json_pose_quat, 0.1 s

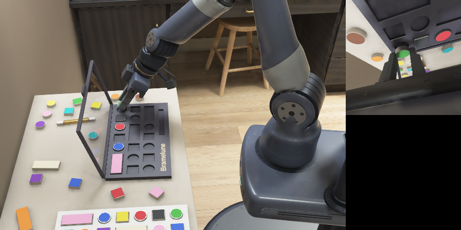R 522 -98 40, 52 9 -85, -17 99 0, 26. Base. Camera 252 829 781, 10 -76 -64, -99 -13 -1
{"arm": {"position": [0.522, -0.098, 0.040], "rotation": [0.274, -0.081, 0.958, 0.026], "gripper": 0.026}, "base": [0.000, 0.000, 0.000]}

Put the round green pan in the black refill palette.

{"arm": {"position": [0.525, -0.097, 0.033], "gripper": 0.021}}
